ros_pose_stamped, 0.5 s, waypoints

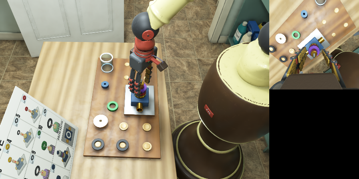R 488 -128 126, -1 0 -100, -91 -42 1, 61. Camera 777 374 864, -28 -53 -80, -91 42 4
pose: {position: {x: 0.4876, y: -0.1284, z: 0.1263}, orientation: {x: 0.844, y: -0.536, z: -0.006, w: 0.002}}
gripper: {position: 0.0614}

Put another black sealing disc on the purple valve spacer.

pose: {position: {x: 0.5166, y: -0.0970, z: 0.1994}, orientation: {x: 0.844, y: -0.536, z: -0.005, w: 0.001}}
